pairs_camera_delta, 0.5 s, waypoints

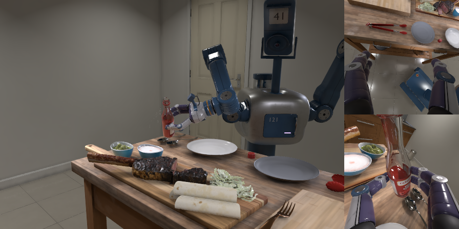R -12 25 1089, -92 30 24, -2 -66 75, 38, tips 0 -31 145, 12 24 146, -12 24 146. L 718 -67 945, -54 81 -22, -70 -28 65, 126, tips 0 75 145, 12 -74 147, -12 -74 147. Camera 384, 0 -98 -21

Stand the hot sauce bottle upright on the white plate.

R: position x=+61 y=-7 z=+8 rotation rx=-17.3 ry=+8.5 rz=+7.3 grip=-15 thumb thumb_x=+0 thumb_y=+22 thumb_z=-7 index index_x=+0 index_y=-16 index_z=-5 middle middle_x=+0 middle_y=-18 middle_z=-6 | L: position x=+0 y=+0 z=+0 rotation rx=-0.1 ry=-0.1 rz=+0.0
